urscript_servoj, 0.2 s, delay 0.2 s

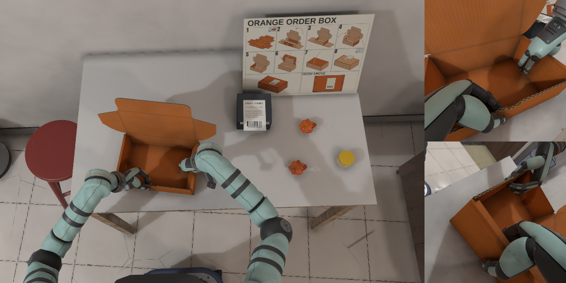R joints 49 32 -36 88 87 -93 -13, 523 -114 28, 11 -23 -97, 15 97 -22, 26, tips 13 27 104, 18 65 106, 4 65 105. L joints 35 24 -26 103 76 -96 81, 465 42 52, -37 -53 -76, -93 15 35, 0, tips 13 -34 104, 18 -42 103, 4 -48 103. Torso joints 228. Base. Camera 150 -192 1326, 34 1 -94, -4 -100 -3
servoj([0.8517, 0.5615, -0.6281, 1.5438, 1.5191, -1.6291, -0.2228]) # right
rq_move(173) # right
set_thumb([0.013, 0.027, 0.104]) # right
set_index([0.018, 0.065, 0.106]) # right
set_middle([0.004, 0.065, 0.105]) # right
servoj([0.6079, 0.4177, -0.4468, 1.8038, 1.3350, -1.6752, 1.4185]) # left
rq_move(255) # left
set_thumb([0.013, -0.034, 0.104]) # left
set_index([0.018, -0.042, 0.103]) # left
set_middle([0.004, -0.048, 0.103]) # left
set_torso([0.228])
set_base([0.000, 0.000, 0.0000])

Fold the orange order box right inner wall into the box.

servoj([0.8618, 0.5705, -0.6327, 1.5484, 1.5270, -1.6486, -0.2080]) # right
rq_move(220) # right
set_thumb([0.013, 0.028, 0.103]) # right
set_index([0.018, 0.059, 0.105]) # right
set_middle([0.004, 0.062, 0.105]) # right
servoj([0.6039, 0.4149, -0.4543, 1.7872, 1.3363, -1.6783, 1.4124]) # left
set_thumb([0.017, -0.067, 0.085]) # left
set_index([0.016, -0.025, 0.093]) # left
set_middle([0.004, -0.038, 0.100]) # left
set_torso([0.227])
set_base([0.000, 0.000, -0.0002])
